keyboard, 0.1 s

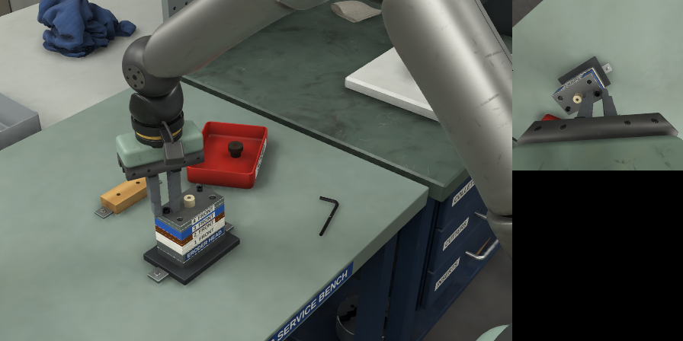R -131 633 813, 0 100 0, -91 0 -42, 16. Camera 741, 0 58 82, 100 0 0

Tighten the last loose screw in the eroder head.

> q13
